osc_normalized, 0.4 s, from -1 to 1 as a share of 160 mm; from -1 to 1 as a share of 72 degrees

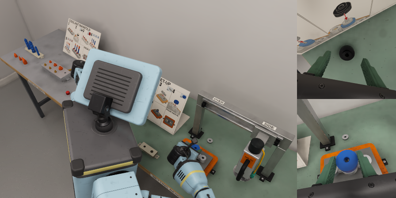R 457 -9 141, 72 37 -59, 46 -89 0, 47. L 234 432 64, 0 0 -100, -18 -98 0, 70. Base. Camera 13 -618 1248, 21 67 -71, 94 -33 -3

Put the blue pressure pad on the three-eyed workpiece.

[0.041, 0.051, -0.005, 0.000, 0.000, 0.000, 0.34, 0.000, 0.000, 0.000, 0.000, 0.000, 0.000, -0.26, 0.000, 0.000, 0.000]
